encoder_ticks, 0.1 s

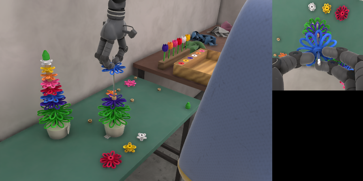R joints 125 15 -106 121 -64 20 91, 581 91 315, 8 6 -99, -29 96 3, 7, tips 0 -18 159, 15 18 161, -15 5 157. Torso joints 590. Camera -119 553 674, 67 -56 -49, -63 -78 3
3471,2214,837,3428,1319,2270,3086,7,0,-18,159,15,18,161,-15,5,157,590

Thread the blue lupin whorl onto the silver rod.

3445,2241,827,3497,1357,2121,3112,0,0,-14,156,15,8,156,-15,5,158,592
